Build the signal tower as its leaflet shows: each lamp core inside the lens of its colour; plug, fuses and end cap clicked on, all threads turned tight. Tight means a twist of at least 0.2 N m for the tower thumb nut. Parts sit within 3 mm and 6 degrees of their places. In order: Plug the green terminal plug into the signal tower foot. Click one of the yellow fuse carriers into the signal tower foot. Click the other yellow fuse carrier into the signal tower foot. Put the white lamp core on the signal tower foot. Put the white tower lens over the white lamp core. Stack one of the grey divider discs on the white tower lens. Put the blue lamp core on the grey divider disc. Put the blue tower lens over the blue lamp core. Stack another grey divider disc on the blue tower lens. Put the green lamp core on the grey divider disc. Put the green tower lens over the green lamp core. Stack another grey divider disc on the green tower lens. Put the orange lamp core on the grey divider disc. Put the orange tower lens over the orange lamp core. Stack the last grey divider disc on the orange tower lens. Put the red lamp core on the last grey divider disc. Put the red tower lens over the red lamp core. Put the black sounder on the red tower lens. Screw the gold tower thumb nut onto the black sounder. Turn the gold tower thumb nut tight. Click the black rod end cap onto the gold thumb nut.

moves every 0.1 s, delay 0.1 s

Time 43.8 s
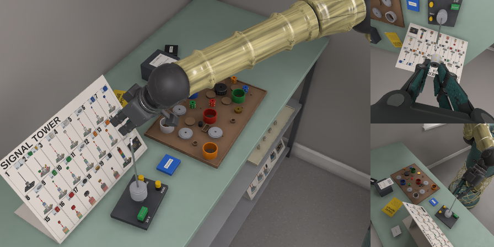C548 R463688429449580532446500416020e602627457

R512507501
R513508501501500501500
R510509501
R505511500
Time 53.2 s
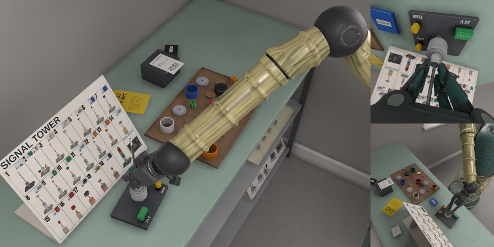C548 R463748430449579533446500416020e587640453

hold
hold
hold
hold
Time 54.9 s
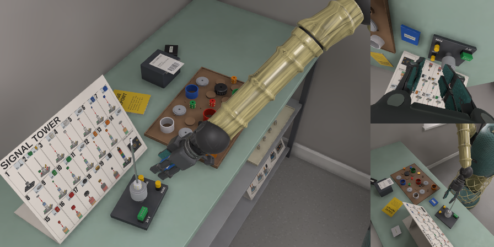C548 R484743443443579521466500406044e607629472

R498507552499489500500e515516551
R498507552500488500503e516520552
R498507552501488500500e517523552
R498507552500489500504e518528552
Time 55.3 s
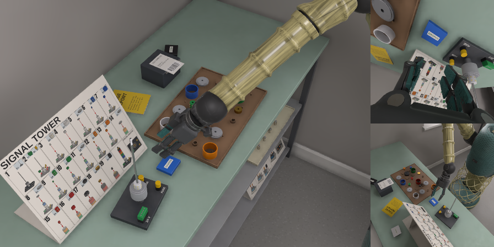C548 R484747466440580510483500401051e614637495

R498506552500489500500e519532553
R498506553500488500503e520537553
R498507552500488500500e521541551
R498507549500489501500e520544547
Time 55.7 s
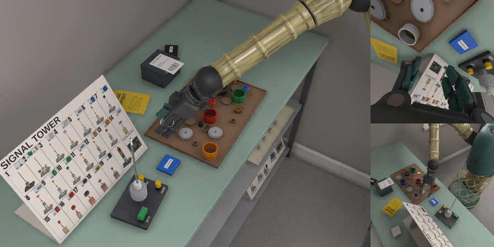C548 R483750488440580499501500400059e623653518

R498509543500491501500e516541538
R499513534500493500500e510534527
R499516519500495500500e503524515
R499517508501498500503e499514507
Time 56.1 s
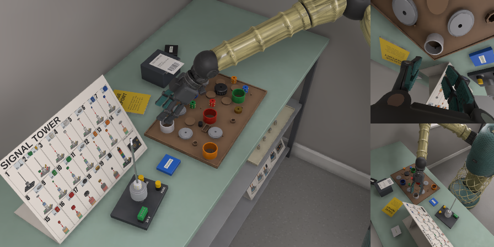C548 R483756503441580492512499401059e627668531

R499510502e498505502
Re499500500
hold
hold
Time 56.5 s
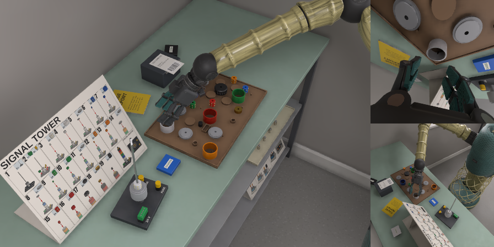C548 R482758504441580493513500401062e627670531

R500500499
hold
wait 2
R499506500
R499513500
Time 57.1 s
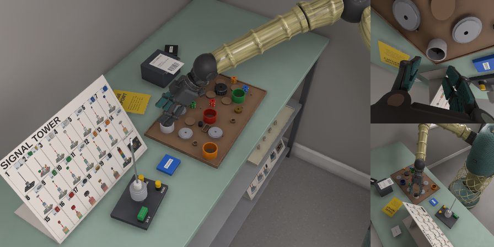C548 R482759504441580493513500401062e626670531

R499519500499500501500
R500519500
R501516500
R500510500
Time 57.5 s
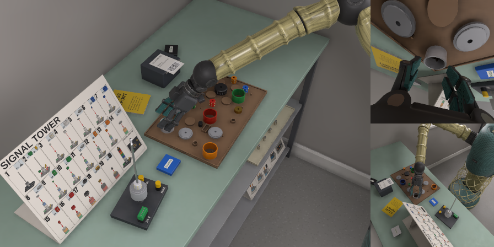C548 R482767504440580492513499401062e624672531

R500505500
R500501500
hold
R500499500500500500478
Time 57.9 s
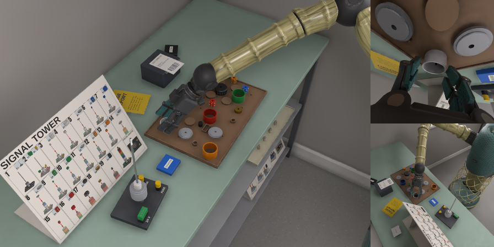C548 R482768504440580492513499401062e624673531

hold
hold
hold
R500500499
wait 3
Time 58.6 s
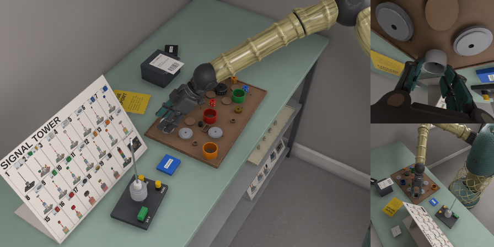C548 R482768504440580492513499401049e624673531

R500491500
R500481500e506495501
R500468498e508490499
R499460494500501499500e507484495
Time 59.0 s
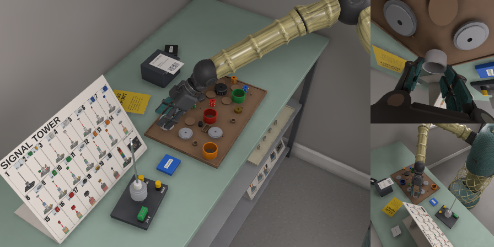C548 R482761504440579492512499401049e626670531

R496456485501504499500e501474486
R494458476501507500500e495466477
R492460469500509500500e492461470
R492460466500510500500e490461466
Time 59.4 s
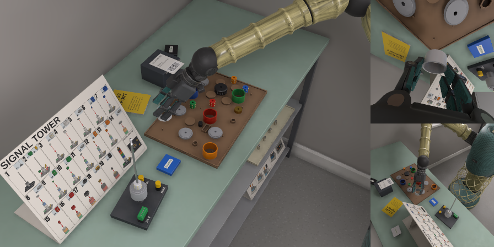C548 R480742495440580498503499400049e625657522

R492460466500510500500
R492460466500510499500
R492460465500510499500
R492461465500510500500e491471462
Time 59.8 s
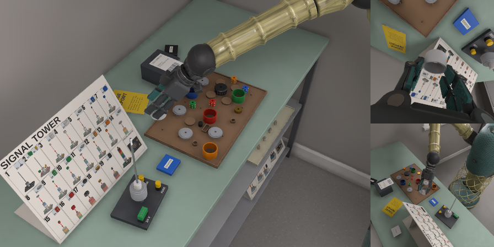C548 R476725480440580507488499401049e621641506

R491462465500510500500e491475462
R491463464500510500500e489476460
R490465461501510500500e489478458
R490466459501510500500
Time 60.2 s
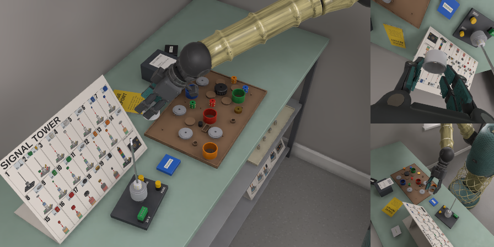C548 R472708465442580516472500404049e617630489

R490469459500510500500
R490469459500510500500
R490471458500510500500e486490456
R490472457500510500500e486493458
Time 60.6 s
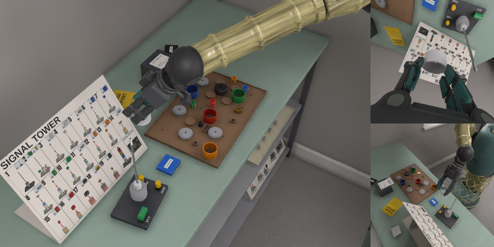C548 R468695446445580525458500409049e611624469

R491477461500509500500e486495461
R492483468500508500500
R494499476500505500500
R496517484500503500500
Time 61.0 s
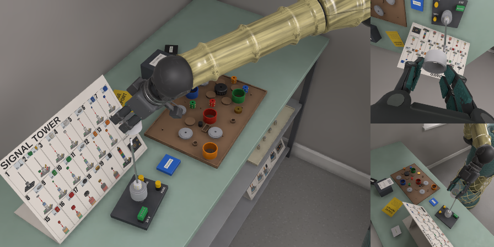C548 R464688432449580531447500415049e606623454

R498534492e491506492
R499544498e491507497
R500550500e489508498
R501552499500500500500e488509497
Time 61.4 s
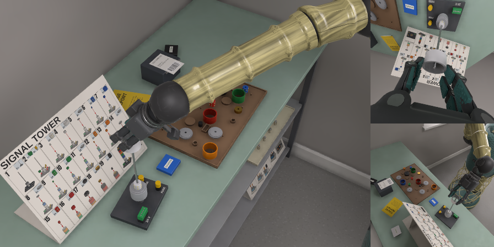C548 R464706430449580532446500416049e601626451

R501553500e486511495
R500552500e485512493
R500550499e485512492
R500546499e485512492
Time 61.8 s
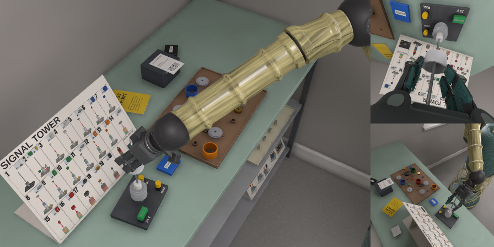C548 R464729430449580532446500416049e595631448

R501536499e488510494
R501524500e492507495
R501512500e496504498
hold
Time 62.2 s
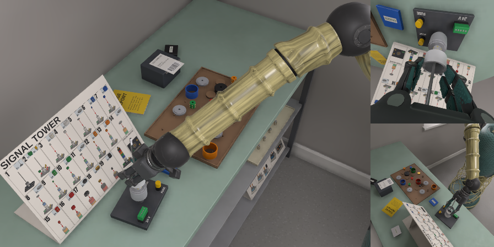C548 R464741430449580532446500416049e591634446

hold
hold
R500506500500500501500
R501512500
R501514500500500501500
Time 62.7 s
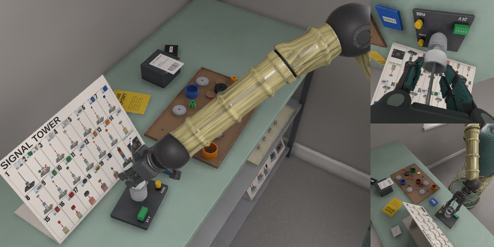C548 R464742430449580532446499416049e590635445

R500512500
R500510500
R500507500
R501504500
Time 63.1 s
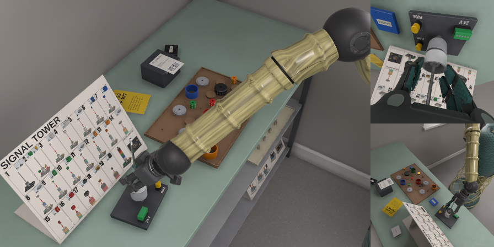C548 R464747430448579532446499416049e589636443

R501501500
hold
hold
R500500500500500500512
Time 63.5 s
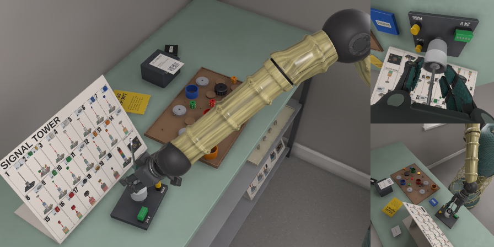C548 R464748430448579532446499416049e589636443

hold
hold
hold
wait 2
R507495495e505495498
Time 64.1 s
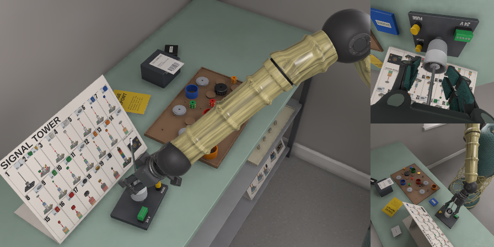C548 R464748430448579532446499416061e589636443

R515491490e511488495
R524485485e517482492
R529484483e521479492
R530488489500499500500e521480496
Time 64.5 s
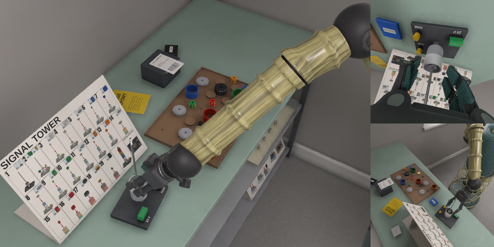C548 R473743424448579532447499415061e596628440

R528494498500497500500e520482502
R526498511500495500500e520484511
R524501523500494499500e519488519
R516504534500493499500e515494529
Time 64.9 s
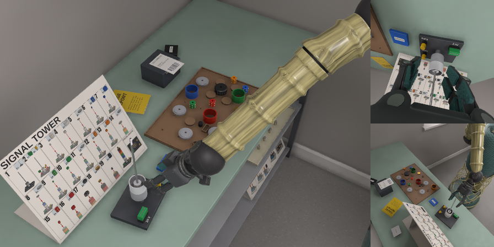C548 R485741428446579529452499412061e605621443

R507506541500493499500e510499535
R503507547500493499500e509503541
R503507550500492500500e510505544
R504506551500492500500e511507546
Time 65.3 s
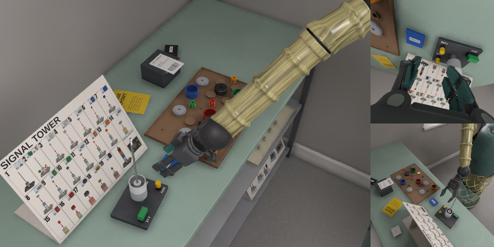C548 R487744448443579522463500407061e609622460

R503505552500492500500e512509547
R503506551500492500500e513512549
R503507552500492500500e515515551
R503506551500492500500e516518552
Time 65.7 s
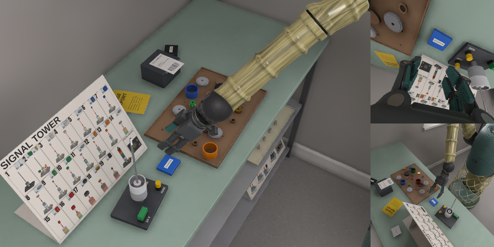C548 R489747470441579515475499403061e615627482

R503506552500492500500e519522554
R503506551500492500500e521527556
R503506551500493500500e523532557
R503505552500493500500e525536557
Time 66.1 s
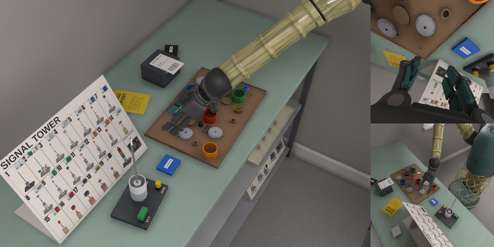C548 R490750493440580508486500401061e624639506

R504506551500492500500e526540554
R504506551500492501500e526542550
R503506549500492501500e524543544
R502509541500494500500e518538534
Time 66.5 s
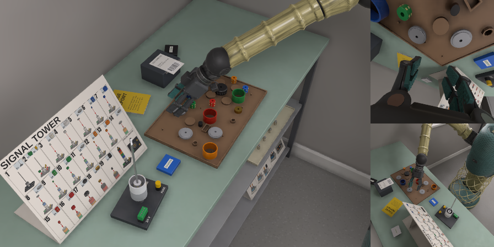C548 R492753515440580500499499400061e635657528

R502513532501495500500
R501515519
R500515507500499501500
R500510501
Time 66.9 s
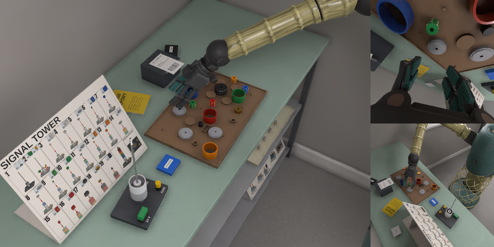C548 R493760524440580497504499400061e638667535

hold
R500499500
hold
hold
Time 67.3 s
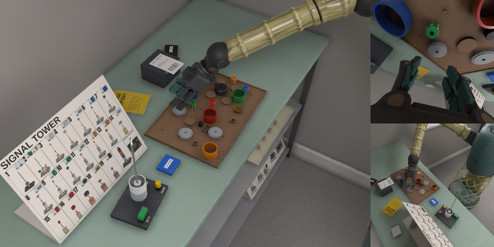C548 R493761525439580497503499400061e638667535

hold
R499507499
R499514499
R499519500500499499500
R499520500e494509502
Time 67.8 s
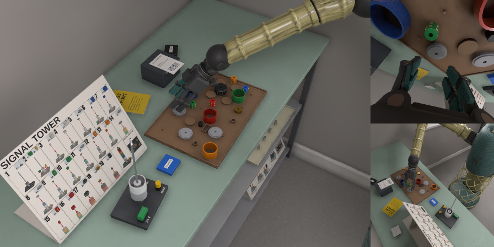C548 R492764525440580497504500400061e636669535

R500516500e494507501
R500510499e497503500
R500505498e499502500
Re500501500
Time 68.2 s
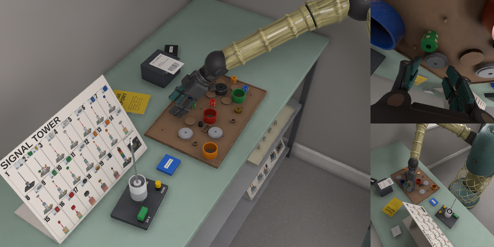C548 R492771525440580497504499400061e634671536

hold
R500499500501500500478
hold
hold
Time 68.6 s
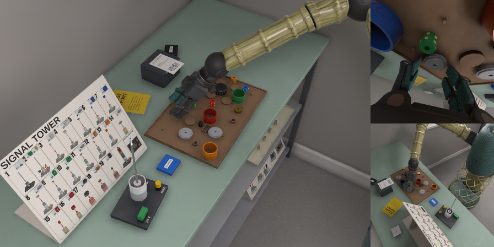C548 R492771525440580498504500400050e634671535

hold
hold
hold
R500491499
R500480499
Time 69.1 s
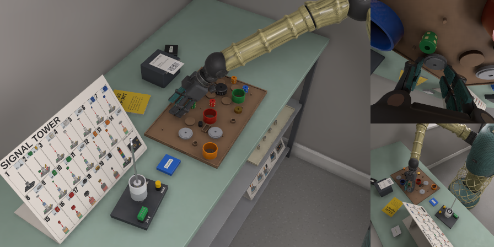C548 R492771525440580498504500400049e634670535

R499468498500501500500e509491500
R498462494
R495463485500503500500
R492466474500505500500
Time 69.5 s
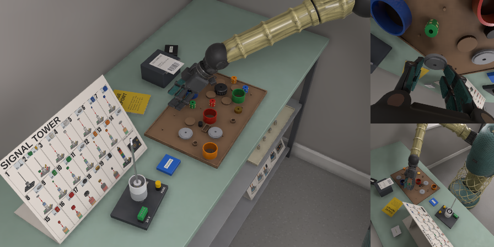C548 R492757523440580498503500400049e637663533

R489468464500506500500
R488468459500507499500e484465467
R488468459500507499500
R488468459500507500500
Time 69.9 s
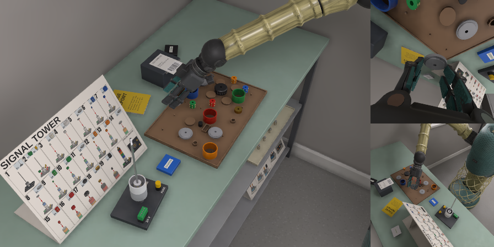C548 R487743508440580504493500400049e630648519

R488467458500507500500
R488468458500508499500e485471460
R487468458500508500500e486475461
R487468459500507500500e487477461
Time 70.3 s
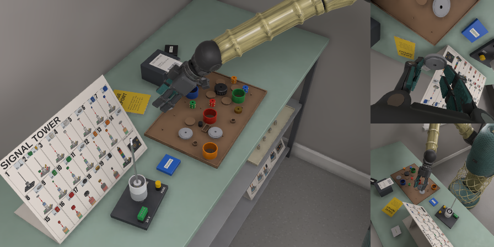C548 R482728490441580511481500402049e624635501

R488468459500507500500e488478461
R488467458500507500500e488480461
R488468458500507500500e488483460
R488468459500508500500e488486460
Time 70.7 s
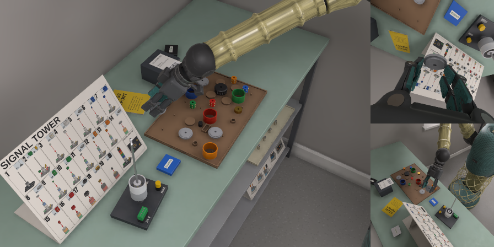C548 R476714472443580517471500404049e619626484

R488468459500508500500e488488461
R487468459501507500500e488490461
R487468459501507500500e488491461
R488468459500508500500e488493461
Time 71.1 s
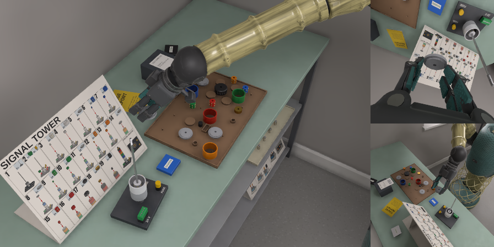C548 R470700454445580524460500408049e614621467

R488469460500507500500e488495462
R488470461500507500500e488498463
R489477465500506500500e488500466
R492488471500505500500e489502472
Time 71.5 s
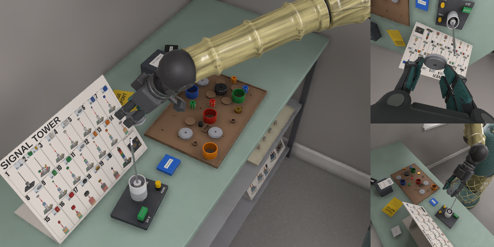C548 R465687437448580530450500414049e608620451

R495502482500503501500e492503483
R497513492500501501500e494502492
R499511499
R500504500500500500500
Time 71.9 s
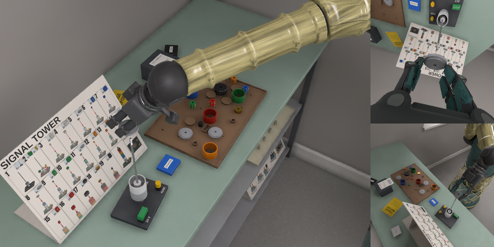C548 R463688430449580532446500416049e606621446

hold
hold
R501507500
R502514501
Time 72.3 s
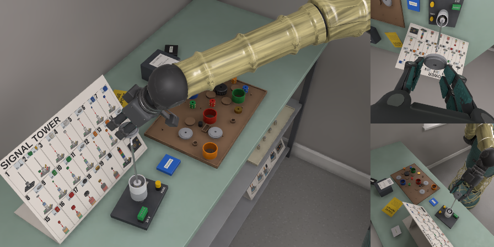C548 R463689430449580532446500416049e605621446

R501516500
R500513500
R501512500
R501509500
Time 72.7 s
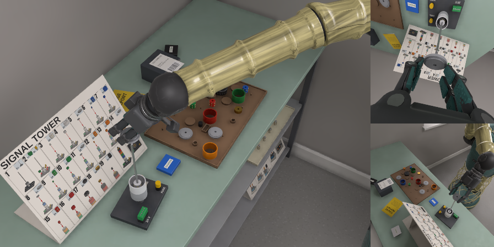C548 R463695430449580533446500416049e605622445

R500505500
hold
hold
hold
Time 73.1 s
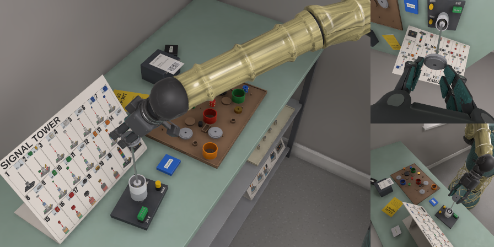C548 R463698430449580532446500416049e604622445

R500509499e498503502
R500521499e495505500
R500535500e492506497
R500543500e490507494
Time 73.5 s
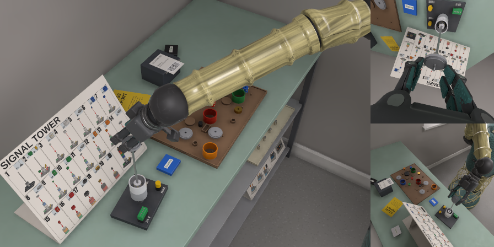C548 R463706430449580532446500416049e602624445

R501547500e488509493
R501548499e486510492
R501549500e485511491
R501547500e484513492
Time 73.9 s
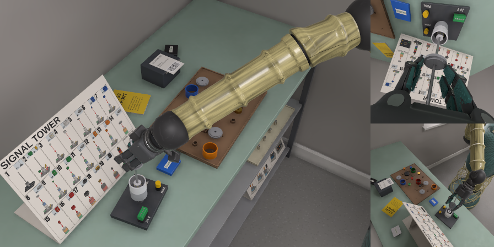C548 R463727430449580533446500416049e596628441

R501542499e484516504
R501534500e486515509
R501523500e491510504
R501513499e495505500
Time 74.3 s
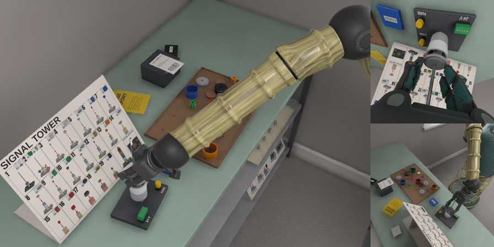C548 R463743430449580532446500416049e591634442

R501505499e497503499
hold
hold
hold
